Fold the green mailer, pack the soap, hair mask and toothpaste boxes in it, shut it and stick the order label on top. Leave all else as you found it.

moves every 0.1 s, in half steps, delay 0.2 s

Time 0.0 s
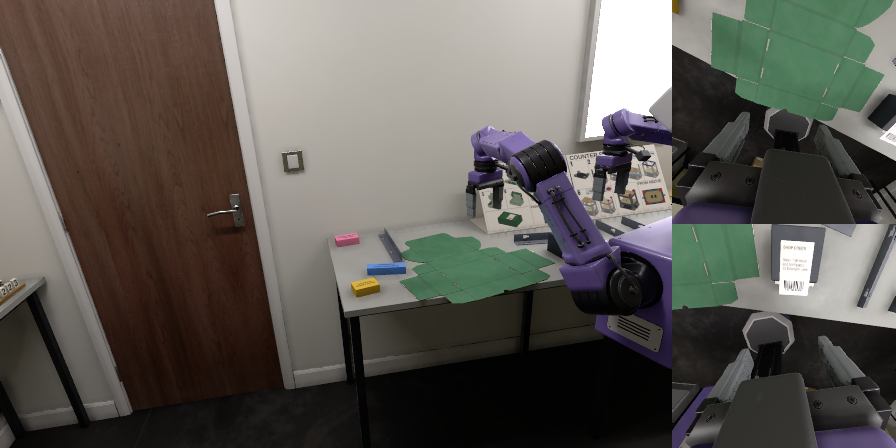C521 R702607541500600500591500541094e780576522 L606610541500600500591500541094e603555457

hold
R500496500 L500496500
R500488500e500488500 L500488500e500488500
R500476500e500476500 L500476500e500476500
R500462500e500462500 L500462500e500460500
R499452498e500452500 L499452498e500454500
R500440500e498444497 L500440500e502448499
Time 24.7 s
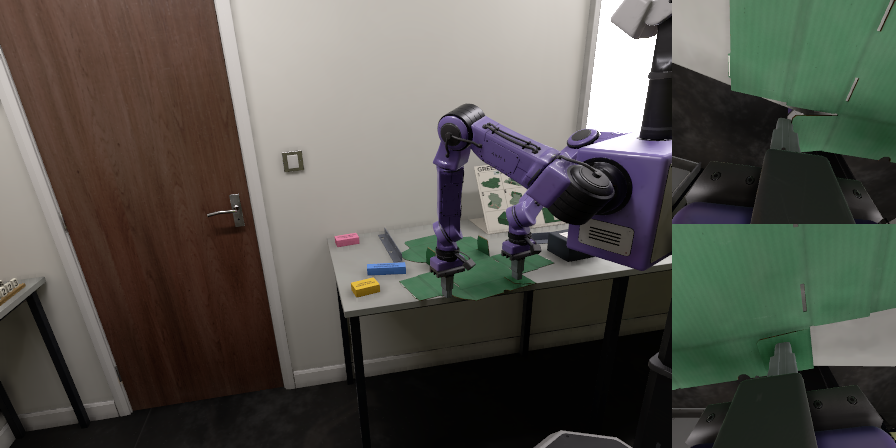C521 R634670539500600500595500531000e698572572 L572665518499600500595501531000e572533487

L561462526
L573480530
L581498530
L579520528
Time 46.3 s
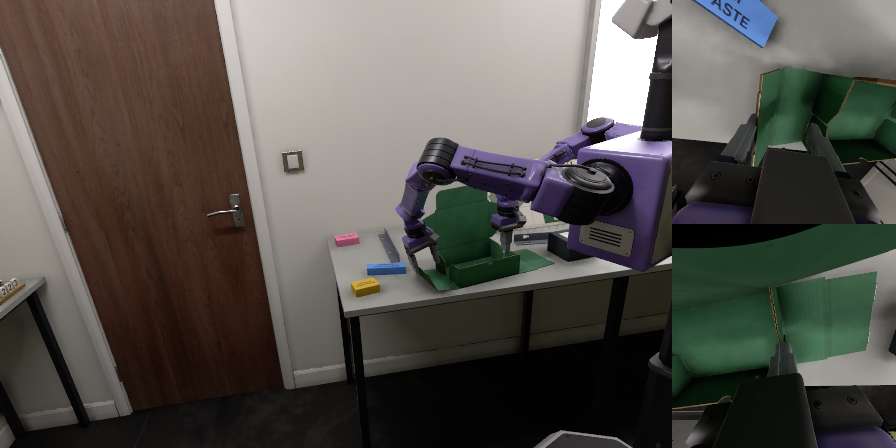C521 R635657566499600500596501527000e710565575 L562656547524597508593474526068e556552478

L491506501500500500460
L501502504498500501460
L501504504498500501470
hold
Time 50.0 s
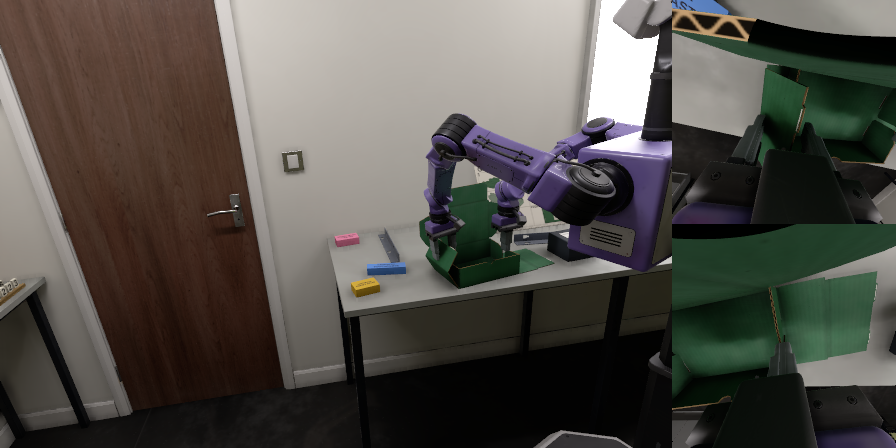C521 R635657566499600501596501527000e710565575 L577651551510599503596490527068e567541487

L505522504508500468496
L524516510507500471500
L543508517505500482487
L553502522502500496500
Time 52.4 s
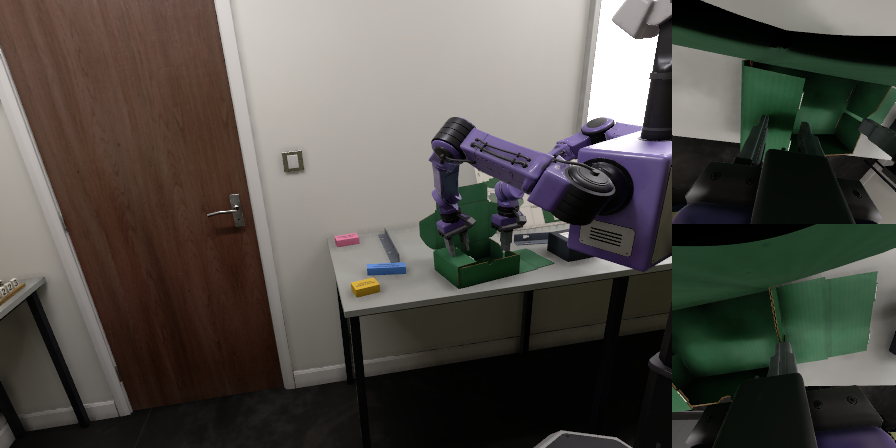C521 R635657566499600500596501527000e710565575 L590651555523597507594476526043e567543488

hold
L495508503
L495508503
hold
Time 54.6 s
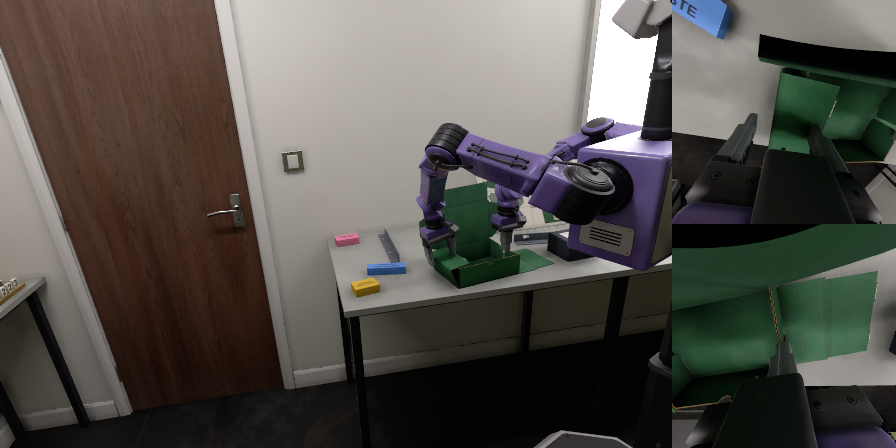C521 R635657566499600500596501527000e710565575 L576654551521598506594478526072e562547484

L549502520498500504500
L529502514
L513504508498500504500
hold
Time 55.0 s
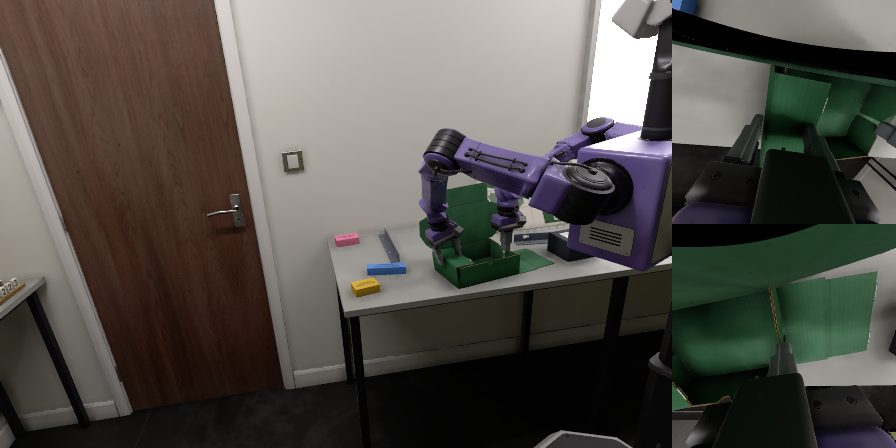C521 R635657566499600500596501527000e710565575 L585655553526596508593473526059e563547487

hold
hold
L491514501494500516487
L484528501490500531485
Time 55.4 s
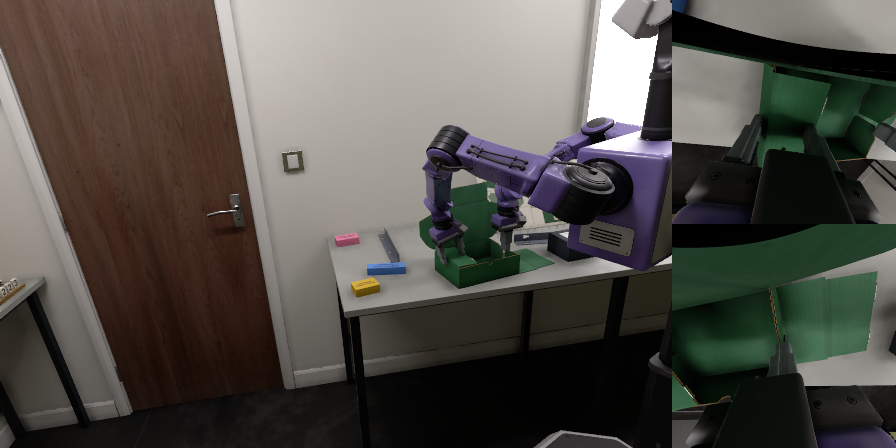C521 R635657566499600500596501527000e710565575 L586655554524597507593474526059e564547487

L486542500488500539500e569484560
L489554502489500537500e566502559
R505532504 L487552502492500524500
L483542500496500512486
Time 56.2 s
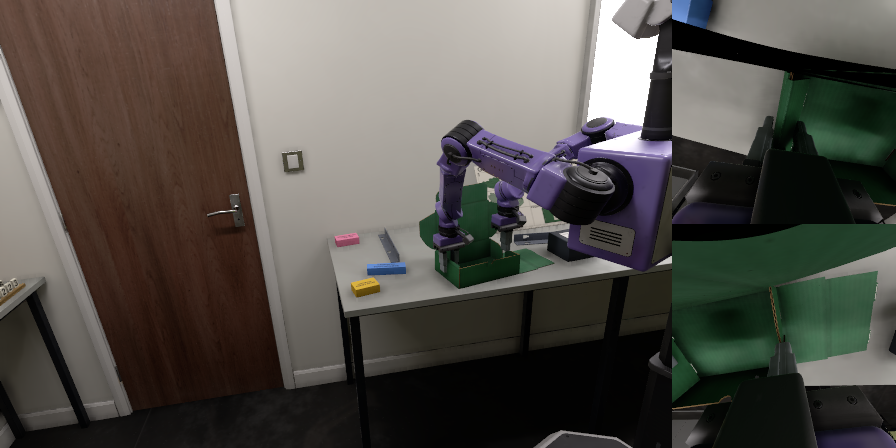C521 R635657566499600500596501527000e710565575 L581665552500600500596500527023e576546498

L496504505
L496500505
hold
L498500504498500504494
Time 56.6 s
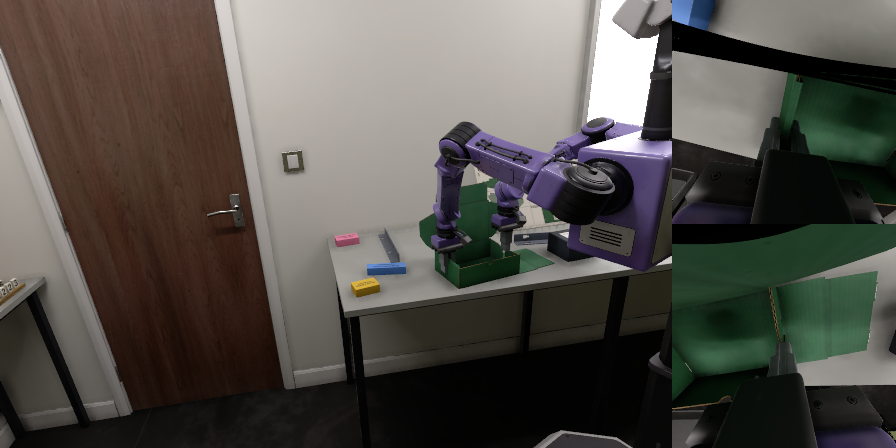C521 R635657566499600500596501527000e710565575 L581665552502600501596498527015e574547497

hold
hold
hold
hold
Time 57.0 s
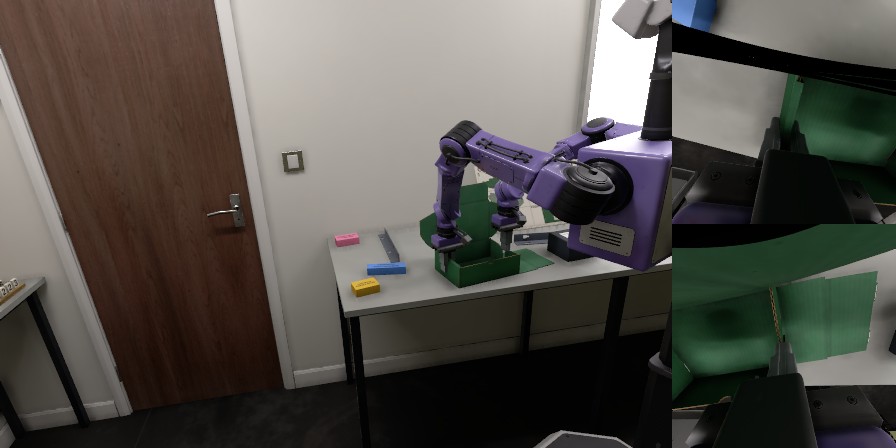C521 R636657566499600500596501527000e710565575 L581664552501600501596499527014e575546497

hold
Le513496508
Le531488518
Le551478526
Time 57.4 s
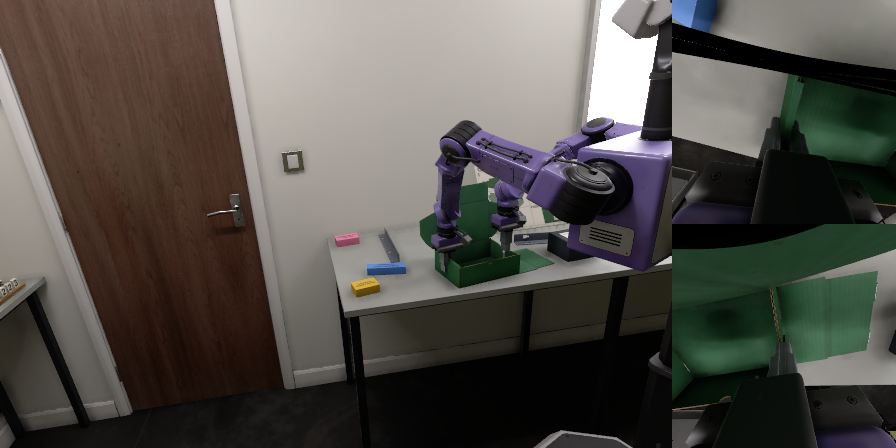C521 R635657566499600500596501527000e710565575 L581664552501600501596499527014e575546497

Le561478529
Le563482530
Le562486528
Le561490526
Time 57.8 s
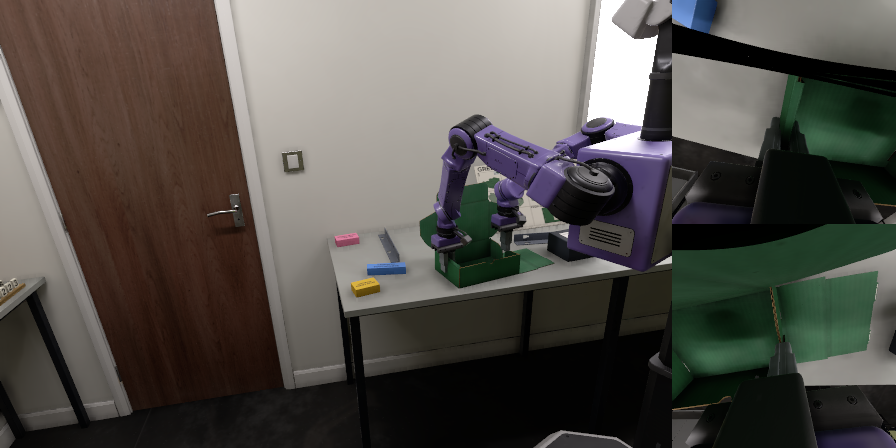C521 R635657566499600500596501527000e710565575 L581664552501600501596499528013e584543502

Le560494525
L497504507505502504510e554494519
L496506512517500508500
L493510514532500512500
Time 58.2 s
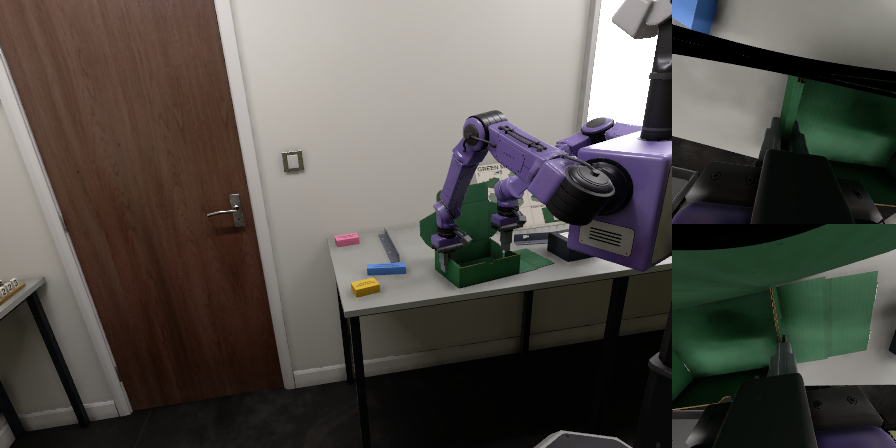C521 R635657566499600500596501527000e710565575 L581664552501600501596499527018e592541505

L492512517542500513500
L492512517545500513500
L492510517544500511491
L495510518544500511500
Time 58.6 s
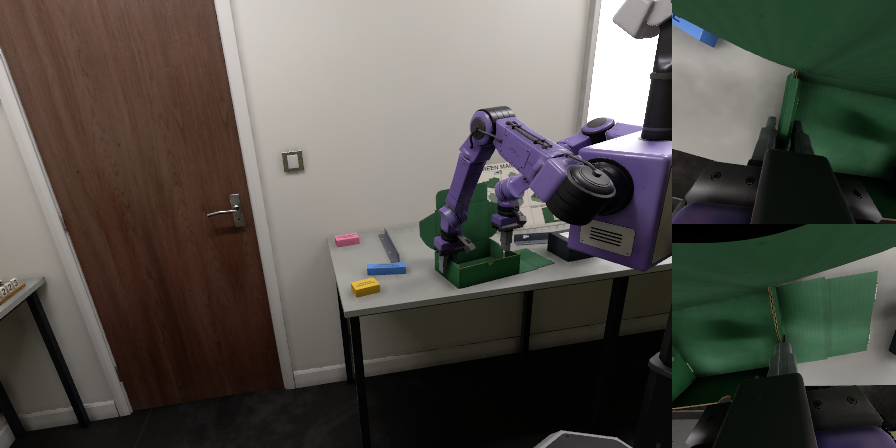C521 R636657566499600500596501527000e710565575 L580666554493597524596500527024e595538505

L492510517544500511500
L494514516539500512500
L495522513
L495526511
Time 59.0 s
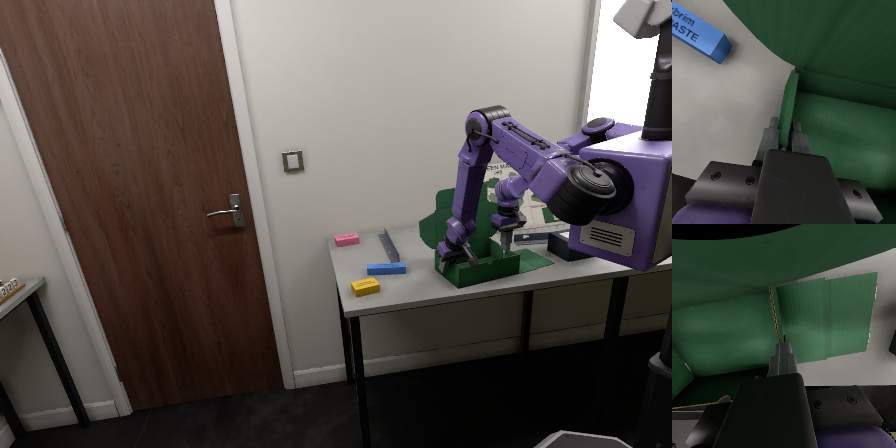C521 R636657566499600501596501527000e710565575 L580665556488588546596499527017e592538504

L497530509501498502500
L497530507498500501493
L497530507
L497532507
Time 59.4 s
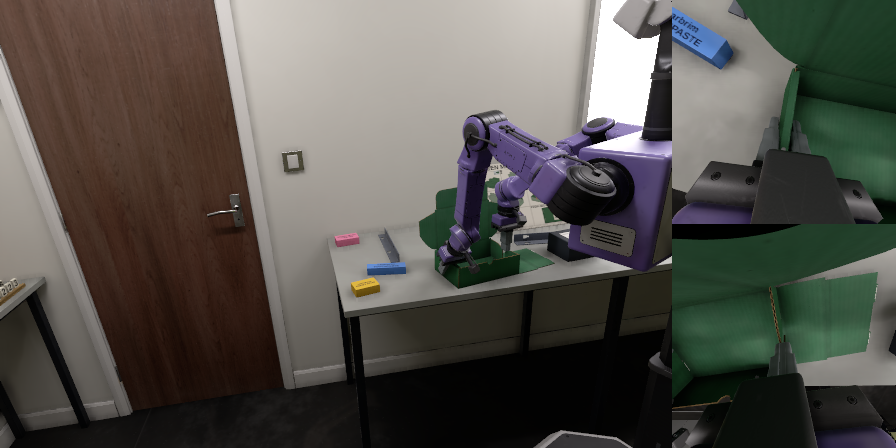C521 R636657566499600501596501527000e710565575 L579667557485583553596500527016e591541505

L499534506500500500494
L500534507500500500496
L500534507
L500534507500500500510
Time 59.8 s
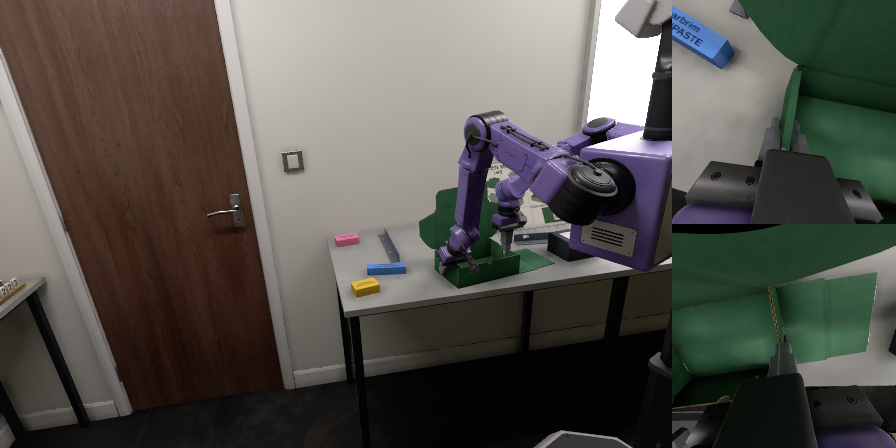C521 R636657566499600501596501527000e710565575 L579667557485584553596500527015e591542505

hold
hold
hold
hold
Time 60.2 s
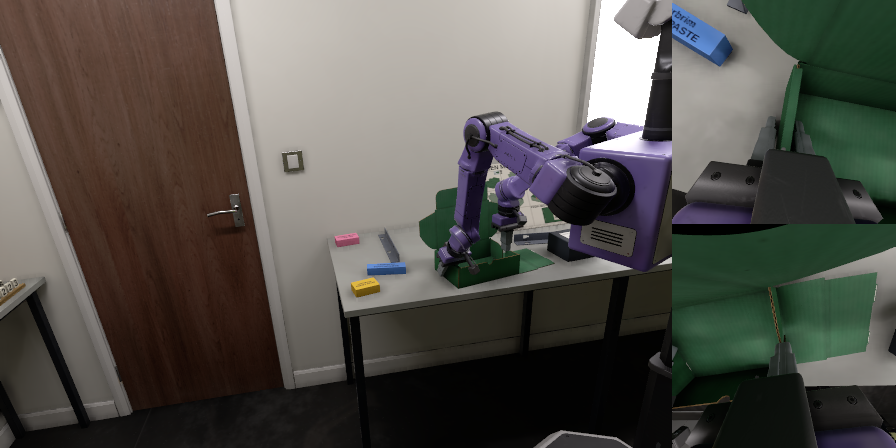C521 R636657566499600501596501527000e710565575 L579669556485585551596500527025e591542505

L499524510506500501490
hold
hold
hold
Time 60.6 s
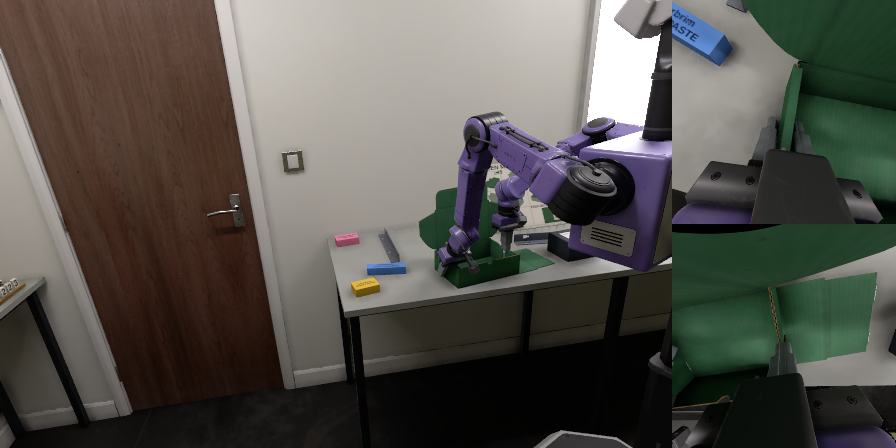C521 R636657566499600501596501527000e710565575 L579669556486585551596500527016e591542505

hold
L497530509
L497534509
L498536508
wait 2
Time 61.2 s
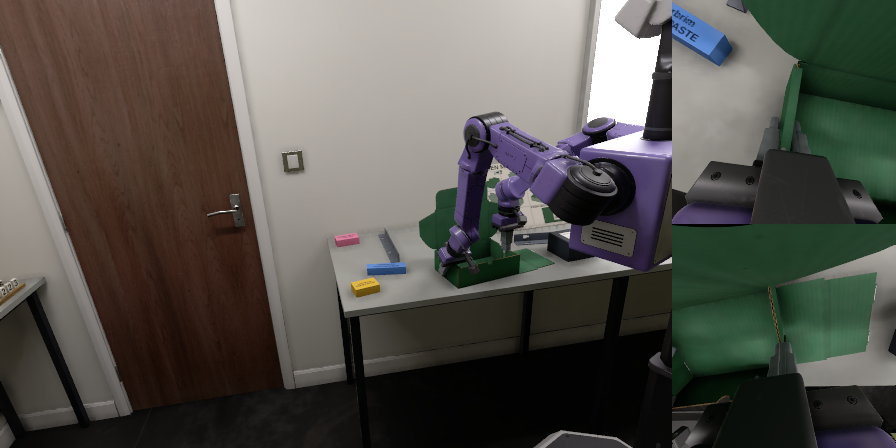C521 R636657566499600501596501527000e710565575 L579669556485585551596500527016e591543505

L498518508506500501494
L499502510
L499498510506500501500
L499500510506500501490
L499512510
L501522509504500502496
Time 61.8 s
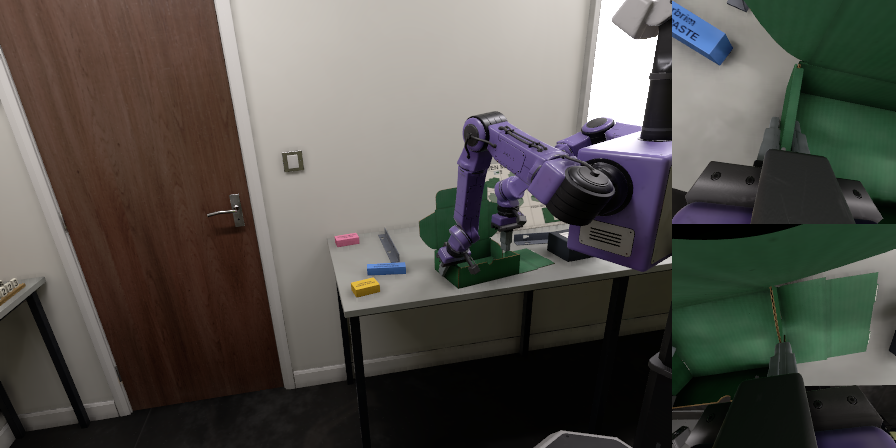C521 R635657566499600500596501527000e710565575 L579668556486585551596500527013e592542505

L501532509
L501538509504500502496
L501540509
hold
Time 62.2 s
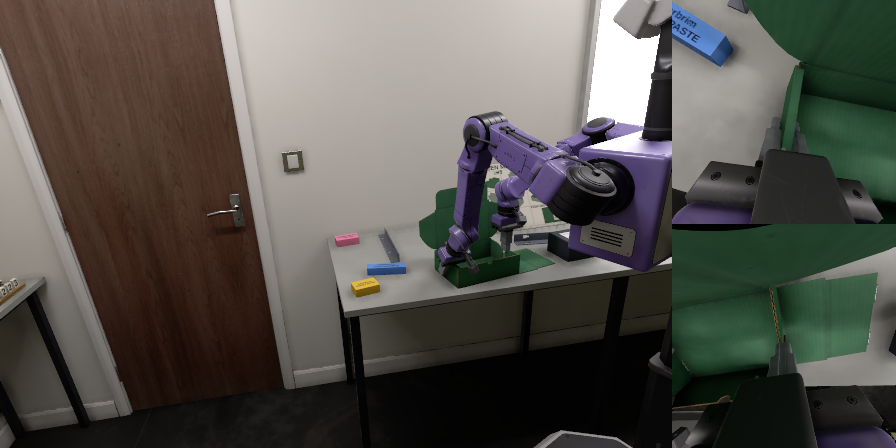C521 R636657566499600501596501527000e710565575 L579668556486585551596500527013e591542505

hold
L496508508499500498500
hold
hold
hold
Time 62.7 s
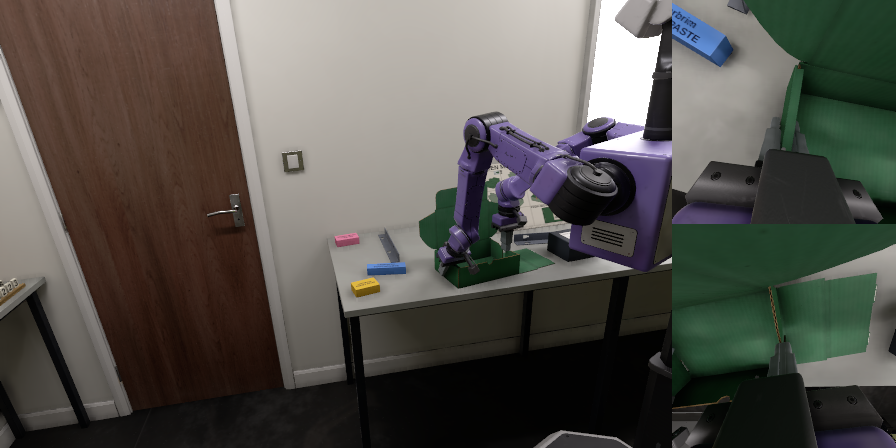C521 R636657566499600501596501527000e710565575 L579668556486585551596500527013e591542505

hold
L498504504500500500500
hold
hold
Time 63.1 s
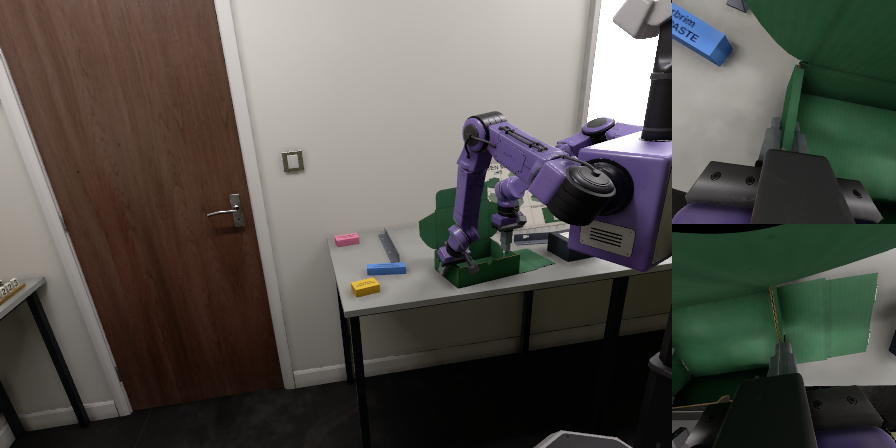C521 R636657566499600501596501527000e710565575 L579668556486585550596500527013e591542505

hold
L499506506500500500508
L498520508503500501500
L499534510507500503500
L499538510
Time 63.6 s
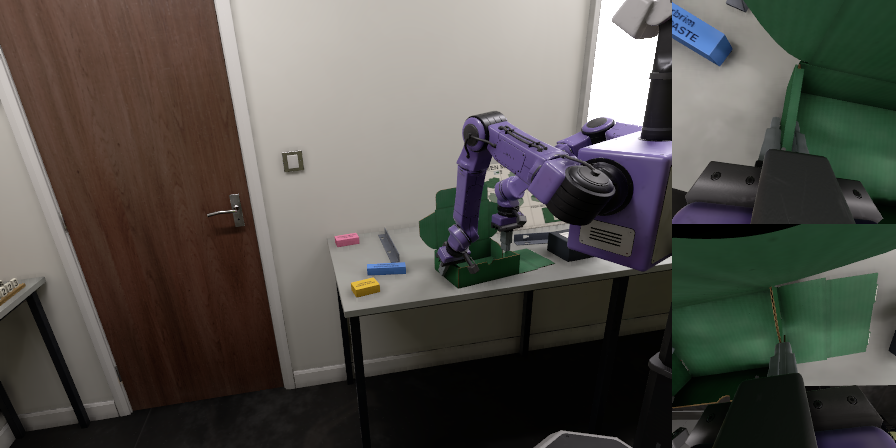C521 R636657566499600501596501527000e710565575 L579668556486586550596500527013e591542505

hold
hold
hold
L494508509499500498500
hold
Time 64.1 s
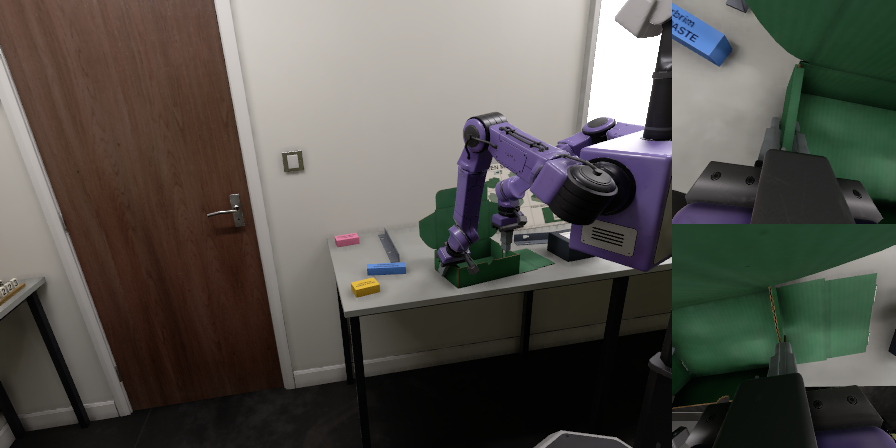C521 R636657566499600501596501527000e710565575 L579669556486585551596500527014e591543505

R504532502 L494506509
hold
hold
L498504504500500500500
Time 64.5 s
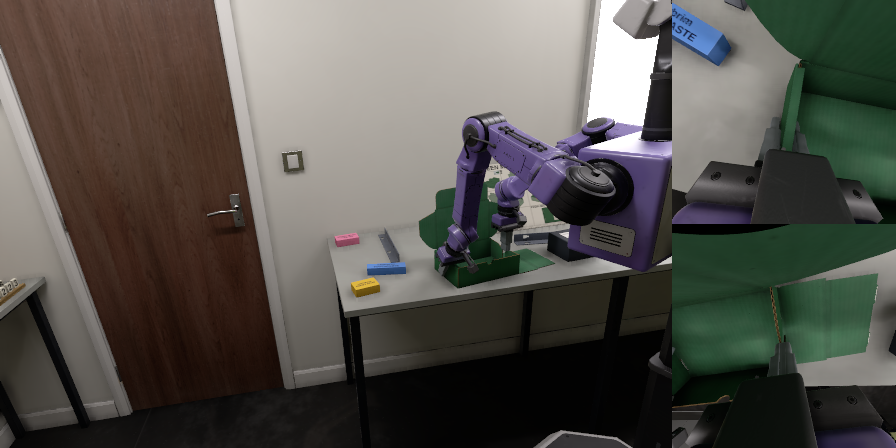C521 R636657566499600501596501527000e710565575 L579669556487586549596500526014e591542505

hold
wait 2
L498504504500500500500
hold
hold
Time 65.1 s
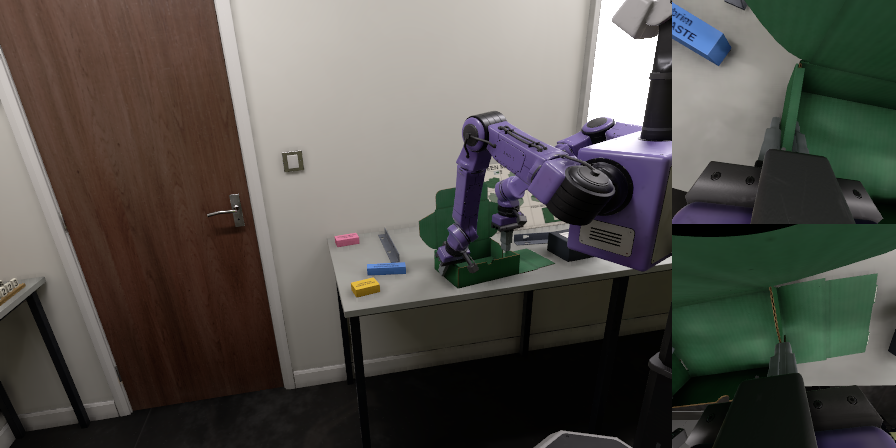C521 R636657566499600501596501527000e711565575 L579669556487586548596500526013e591542505

hold
L498504504500500500510
L497516507504500502500
L498534508509498503500
L501540509509498503500
hold
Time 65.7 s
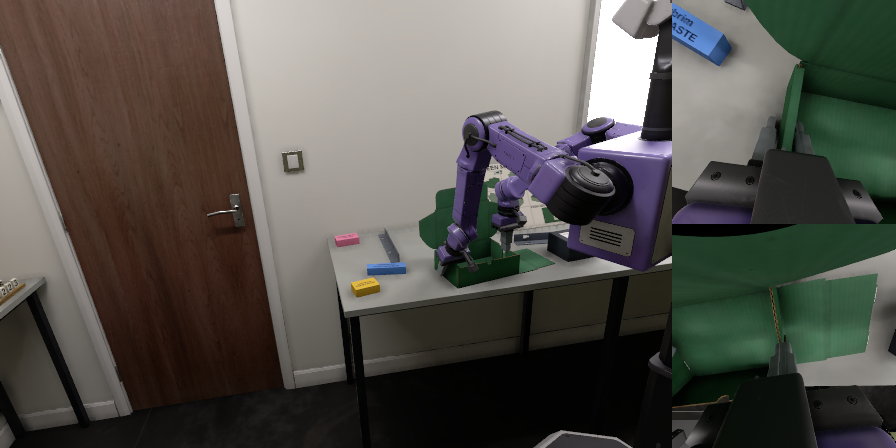C521 R636657566499600501596501527000e710565575 L579668556487586549597500526023e591542505

L502538506506498501491
hold
hold
hold
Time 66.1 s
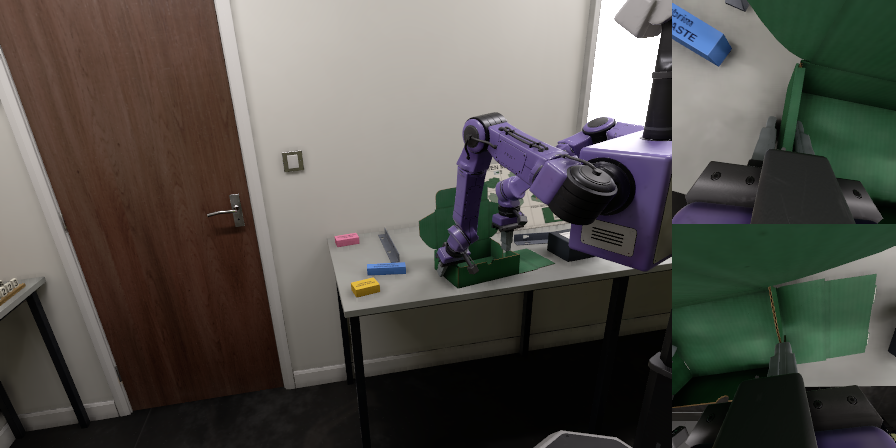C521 R636657567499600501596501527000e710565575 L579669557487586550597500526017e590543505

hold
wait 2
L497518507508496504495
L497502507
L497500507
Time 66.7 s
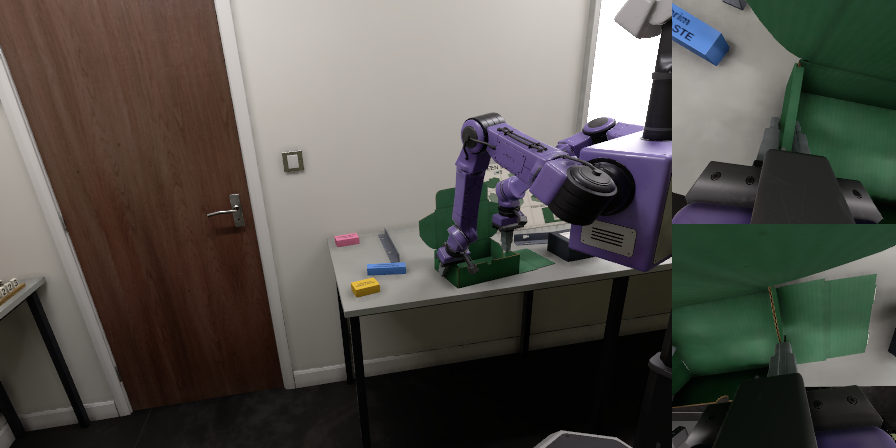C521 R636657567499600501596501527000e710565575 L579669557488586550597499526016e589543505

L498502508509498506492
L500512507
L500522507507498503496
L500532507
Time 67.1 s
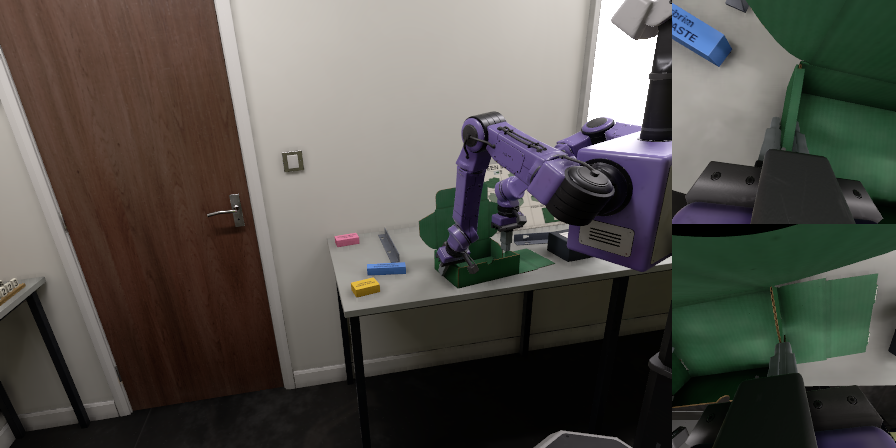C521 R636657566499600501596501527000e710565575 L579669557486585550596500527013e591542505

L500538507507498503496
hold
L500540507
hold
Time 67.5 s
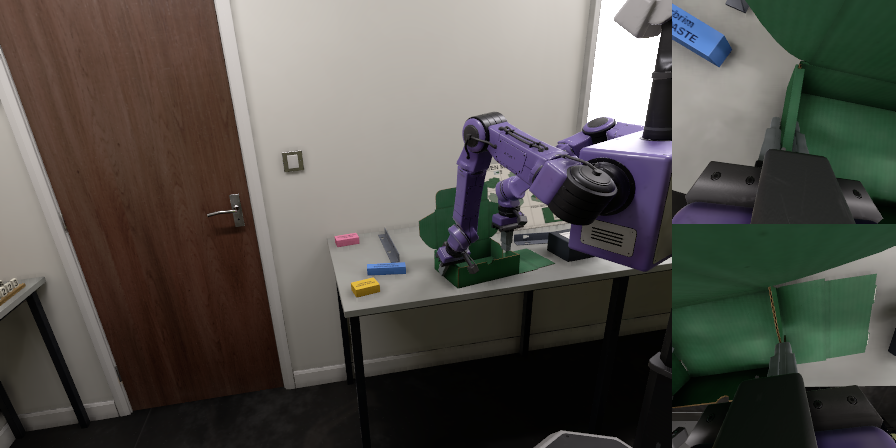C521 R636657567499600501596501527000e710565575 L579669557486585550596500527013e590542505

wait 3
L500538507506498501510
hold
L500534507507498503500
hold
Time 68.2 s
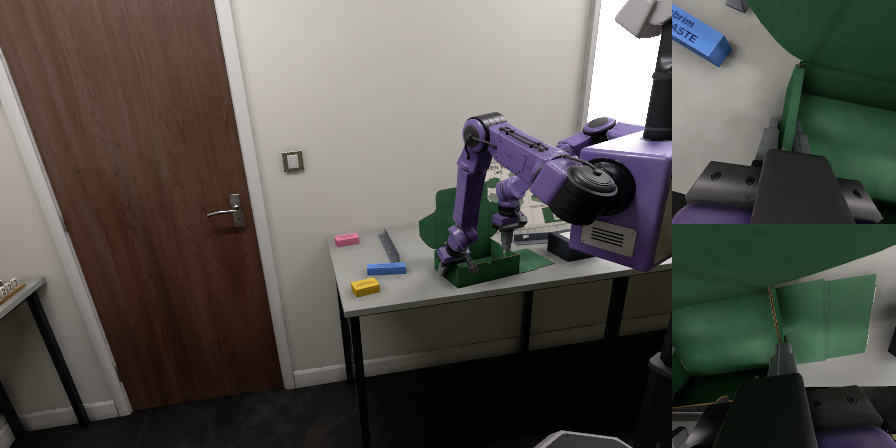C521 R636657567499600501596501527000e710565575 L579669557486585550596500527023e590543505

hold
L500532507509498503491
hold
hold
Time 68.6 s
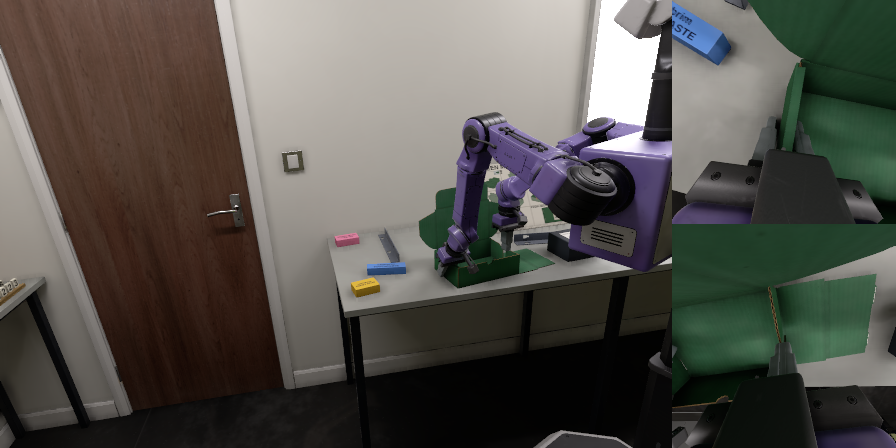C521 R636657567499600501596501527000e710565575 L579669556487586549596500527021e590543505

hold
hold
L500512507
L498494508508498504496
L494490506506498513500
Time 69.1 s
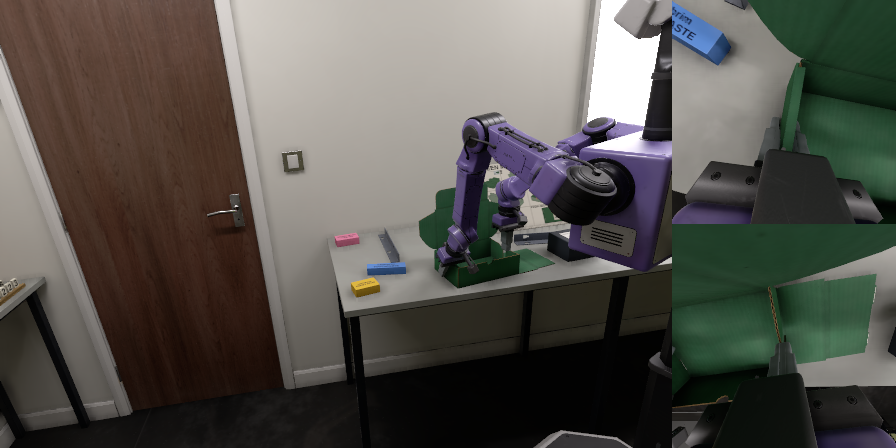C521 R636657567499600501596501527000e710565575 L579669556487586550596499527014e590543505

L492492506505500521500
L492496506503498519500
L492500506
hold
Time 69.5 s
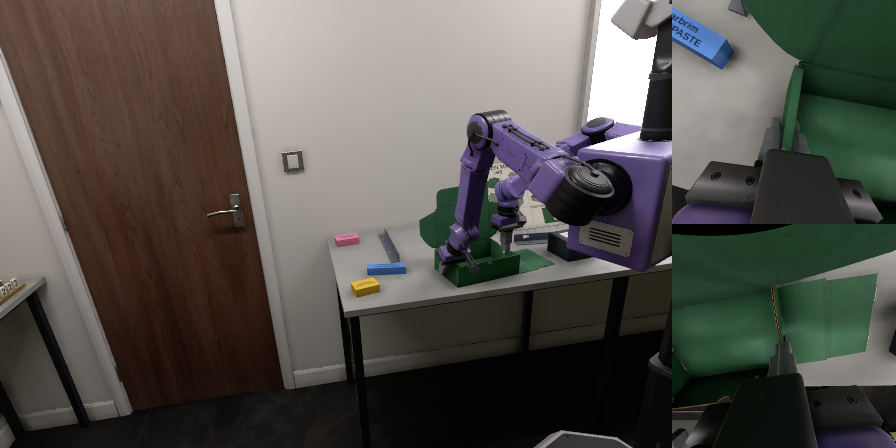C521 R636657566499600501596501527000e710565575 L579667556482585549596505526014e596541506

hold
L497506507506498498490
L503506508508498490500
L503506508508498490500
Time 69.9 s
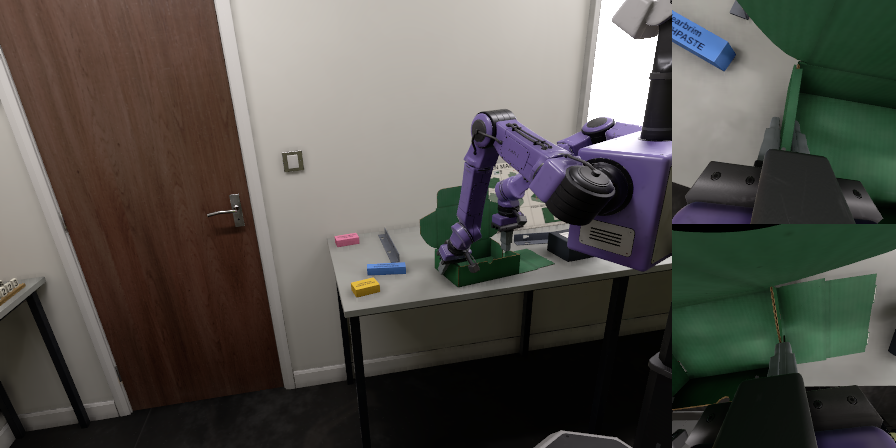C521 R636657567499600501596501527000e710565575 L579667556482585550596505526014e596541506

L500506507507498496494
L500502507506498501494
L500500507506498501494
hold
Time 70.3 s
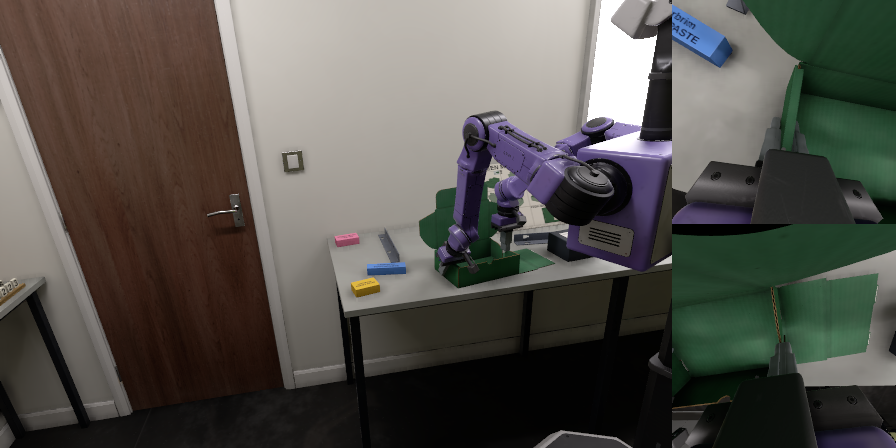C521 R635657566499600501596501527000e710565575 L579668557486585551596500526013e592541505

hold
hold
hold
hold
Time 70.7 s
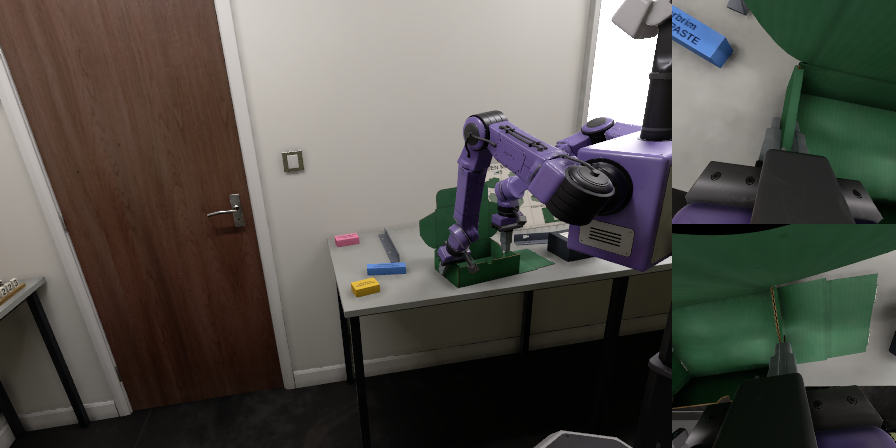C521 R635657566499600501596501527000e710565575 L579668557486585551596500527013e592541505

L498508508504498502500
L497514507503498505500
L497520507502498511500
L496522505501498516500
L494524506499498520500
L493526504498496523500e581528535
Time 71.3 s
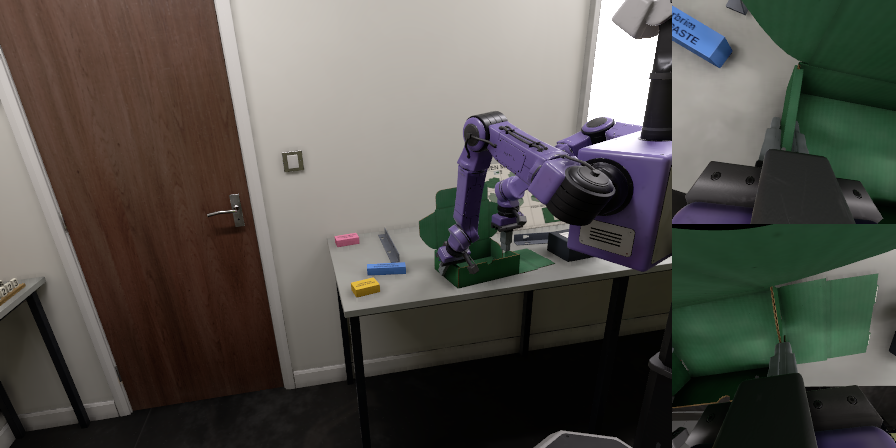C521 R636657566499600501596501527000e710565575 L579668557485585551597501526013e592542505

L493526504496496527500e588528534
L493526504496496529500e593528534
Le586530531
hold
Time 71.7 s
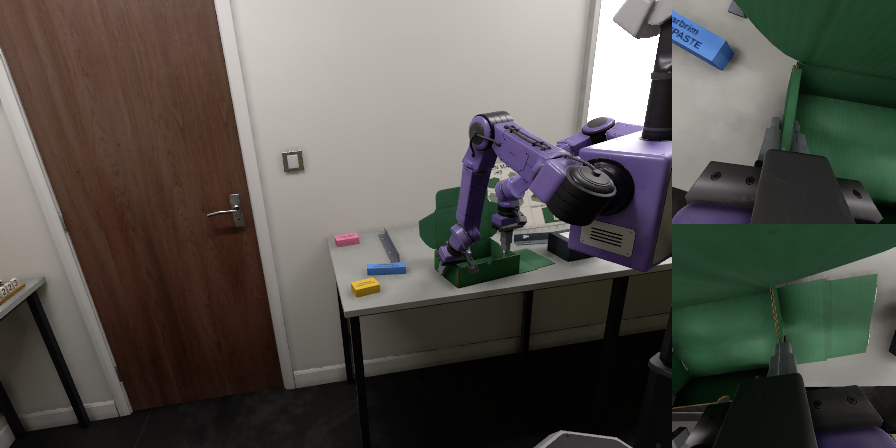C521 R636657566499600501596501527000e710565575 L578668557481585550597507525015e597542507

hold
hold
R507528503 L499524506502494506500e515520512
R504524502 L502522506505494497510e469516497
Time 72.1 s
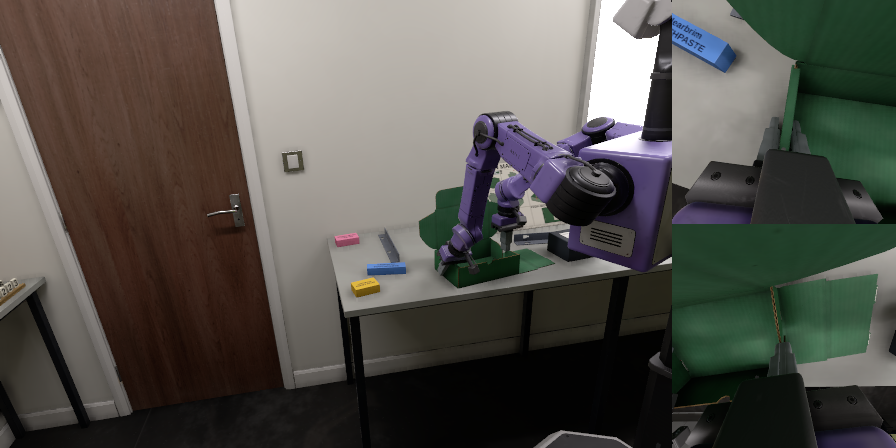C521 R635657566499600501596501527000e710565575 L578668556479584549596510525016e599542508

R504518502 L503522508507496488500
R501516502 L502522506508498490500
R501514502 L500522507506498494500
L497524507
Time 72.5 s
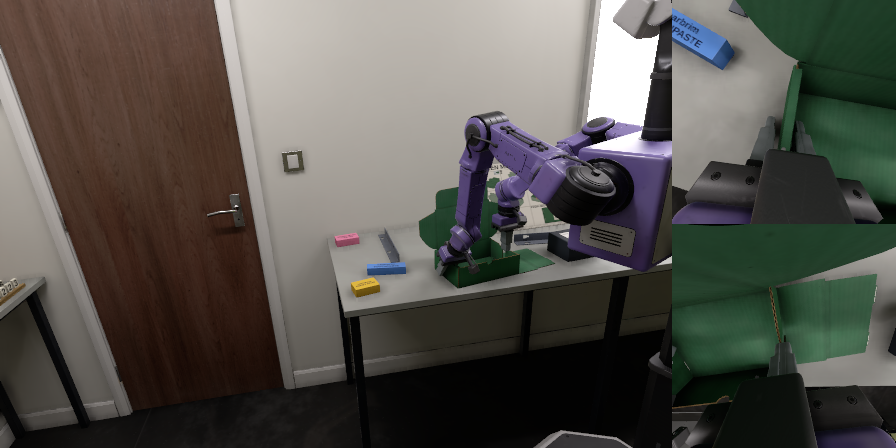C521 R636657567499600501596501527000e710564575 L579668557483585550596504526026e591542505

L497528507506498501492
L496528508
L494528506
hold
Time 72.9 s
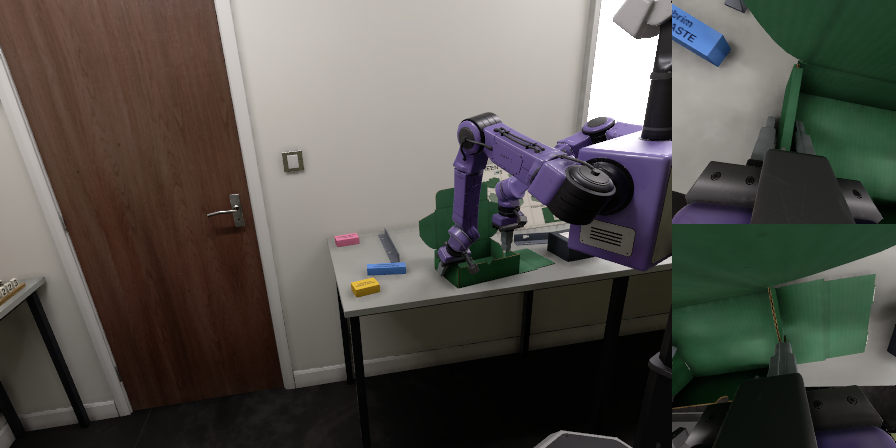C521 R636657567499600501596500527000e710564575 L579669557486585551596500527018e587543504

hold
L493528504503498508500
L492526506502500513500
L489526505501500519500
L488526503501498519500
